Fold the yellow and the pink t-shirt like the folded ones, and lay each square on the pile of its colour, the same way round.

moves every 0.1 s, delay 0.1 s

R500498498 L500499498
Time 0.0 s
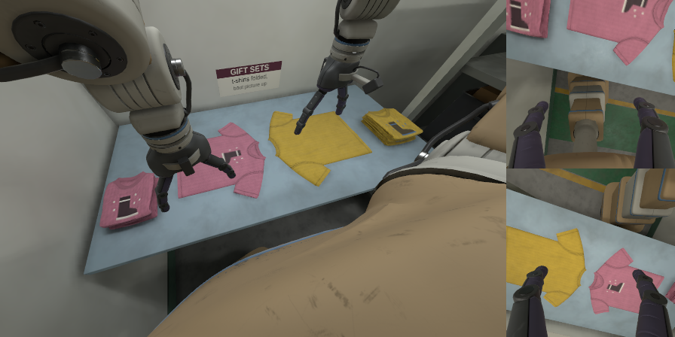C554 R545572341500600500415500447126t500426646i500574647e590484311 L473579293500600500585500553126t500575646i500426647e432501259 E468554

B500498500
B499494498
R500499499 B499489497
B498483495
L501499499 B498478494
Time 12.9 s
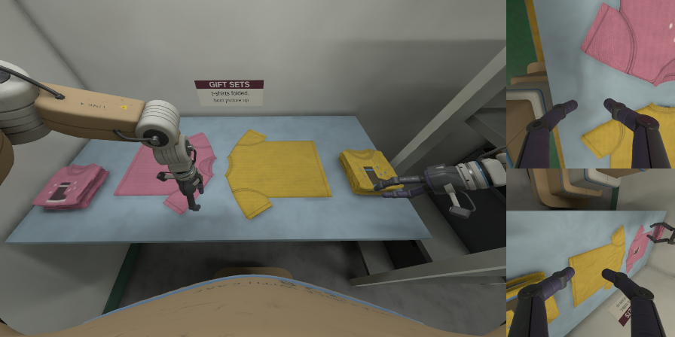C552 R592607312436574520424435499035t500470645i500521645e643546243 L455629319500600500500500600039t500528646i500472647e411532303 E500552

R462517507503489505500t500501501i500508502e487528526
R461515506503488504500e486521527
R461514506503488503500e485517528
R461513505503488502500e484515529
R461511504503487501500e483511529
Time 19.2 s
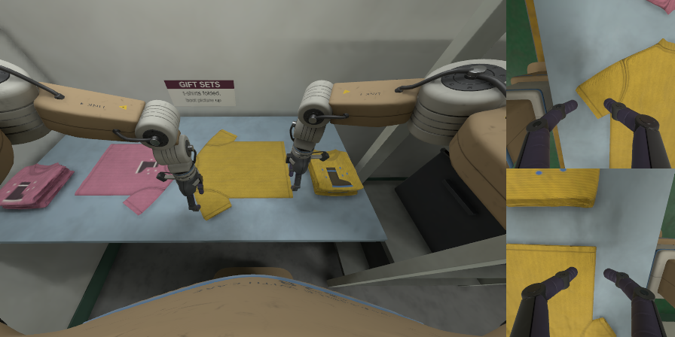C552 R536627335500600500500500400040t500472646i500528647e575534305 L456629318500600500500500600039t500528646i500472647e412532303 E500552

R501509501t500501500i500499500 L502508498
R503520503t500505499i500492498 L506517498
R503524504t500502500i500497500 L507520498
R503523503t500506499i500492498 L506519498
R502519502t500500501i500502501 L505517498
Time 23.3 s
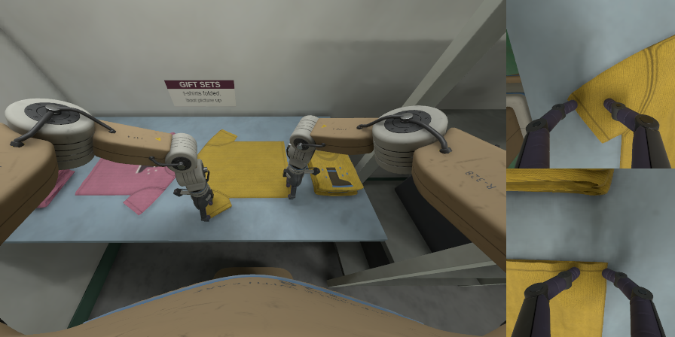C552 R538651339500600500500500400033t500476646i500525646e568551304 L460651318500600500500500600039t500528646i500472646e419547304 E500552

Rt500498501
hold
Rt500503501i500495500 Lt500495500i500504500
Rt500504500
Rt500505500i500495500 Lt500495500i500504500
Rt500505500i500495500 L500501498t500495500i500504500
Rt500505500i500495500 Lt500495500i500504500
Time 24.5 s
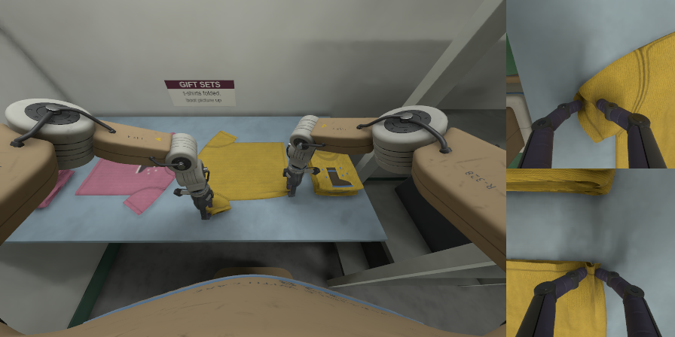C552 R538651339500600500500500400010t500487646i500513646e568551304 L460651318500600500500500600019t500516646i500480646e419547304 E500552

Rt500504500i500495500 Lt500496501
Rt500504500i500495500 Lt500496500
Rt500504500i500495500 Lt500495500
Rt500505500i500494500 Lt500495500
Rt500501500i500493499 Lt500495500
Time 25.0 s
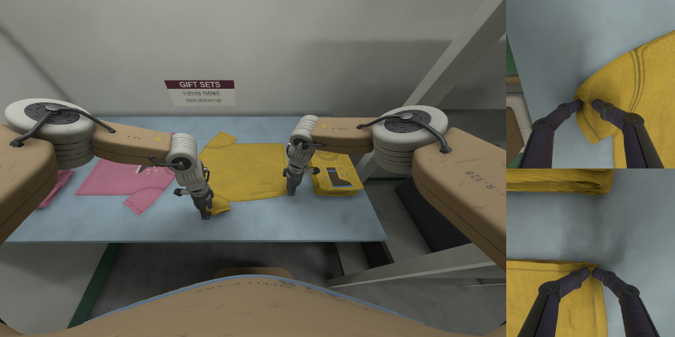C552 R538651339500600500500500400002t500491646i500509647e568551304 L460651318500600500500500600013t500510646i500480646e419547304 E500552

Rt500507497i500490495 Lt500495500
Rt500517492i500475487 Lt500495500
Rt500526486i500465477 Lt500495500
Rt500527484i500462474 Lt500497498i500506498
Lt500488493i500521492
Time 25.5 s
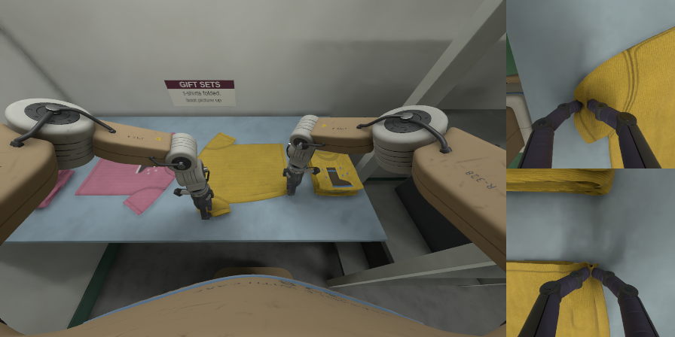C552 R538651339500600500500500400000t500492646i500508647e568551304 L460651318500600500500500600005t500502646i500480646e419547304 E500552

Lt500481487i500533484
Lt500479486i500533482
hold
Lt500480487
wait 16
R501496495 L500495497
R501492493 L500490494
R501490492 L500488493
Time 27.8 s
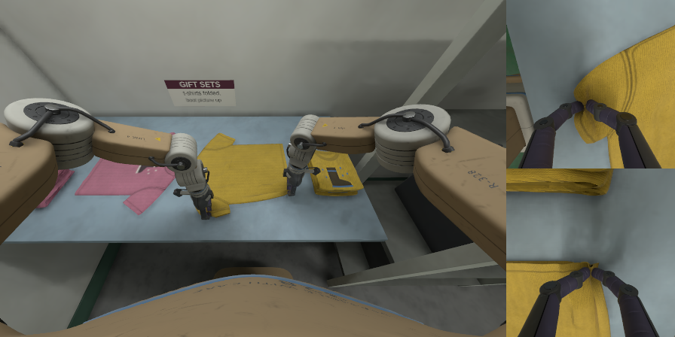C552 R538649338500600500500500400000t500492646i500508647e570549304 L460649317500600500500500600000t500500644i500484645e419546304 E500552

R501490492 L500489492
R501492491 L499491491
R501494489 L499493490
R501496488 L499494490
R501496488 L500494489
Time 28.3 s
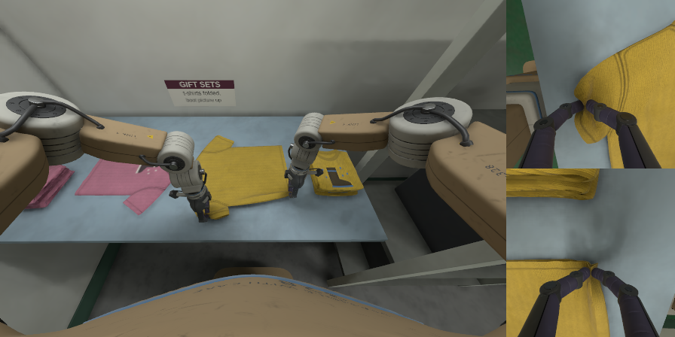C552 R538646334500600500500500400000t500492646i500508647e574547305 L459645312500600500500500600000t500500644i500484645e416544304 E500552

R500496487 L500494488
R501496485 L500495487
R501497484 L500495486
R501497483 L500495485e499497500
R501497482 L499496484e500497500
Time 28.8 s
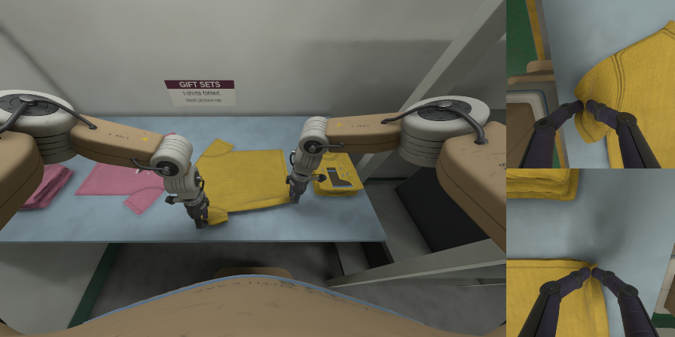C552 R539645326500600500500500400000t500492646i500508647e579546305 L459643306500600500500500600000t500500644i500484645e415543304 E500552

R500497481 L500497483
R500498480 L500497482
R500498479 L500497481
R501498478 L499497480
R501498477 L499497479
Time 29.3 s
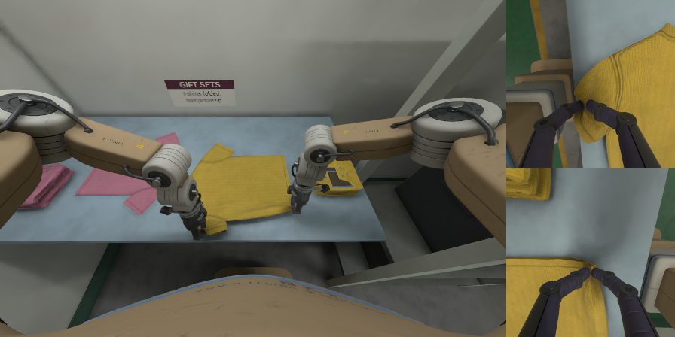C552 R539645316500600500500500400000t500492646i500508647e583547304 L459642297500600500500500600000t500500644i500484645e415543304 E500552

R500498475 L500498478
R500499477 L500498479
R500499485 L500498486
hold
hold
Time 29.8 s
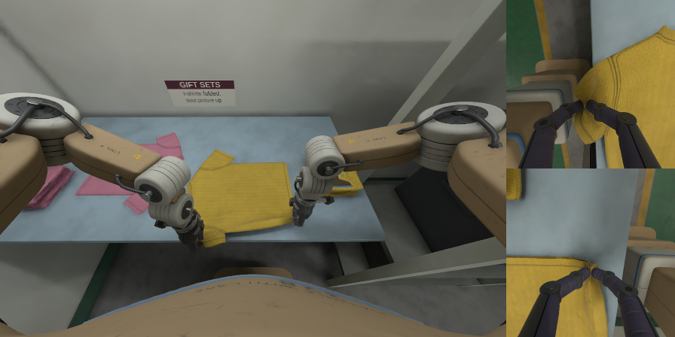C552 R539645308500600500500500400000t500492646i500508647e585548304 L459642289500600500500500600000t500500644i500484645e416545304 E500552

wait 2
L500499499
hold
Le498504499
Re498497501 Le493516496
Le489526493
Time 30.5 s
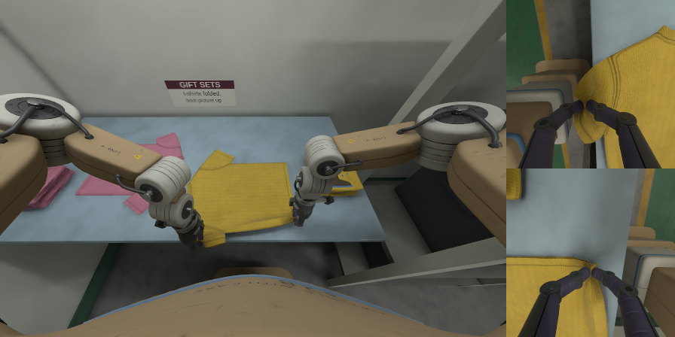C552 R539644308500600500500500400000t500492646i500508647e584548304 L459642289500600500500500600000t500500644i500484645e415545304 E500552

Le489527492
Le492527491
Le495520493
Re503510498
Re506517496
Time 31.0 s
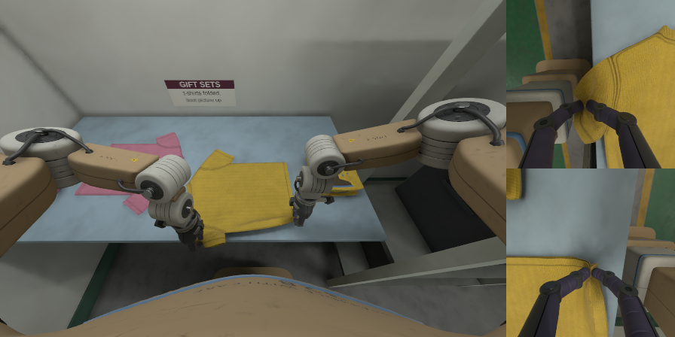C552 R539644308500600500500500400000t500492646i500508647e584547304 L459642289500600500500500600000t500500644i500484645e411558300 E500552

R501498499 L500494501
R500495500498500500500 L500487504e501485504
R500493501497500500500e497492502 L500483506e502477506
R500492503496500500500 L501482508e502471507
R500493503496500500500 L500483509e502472505
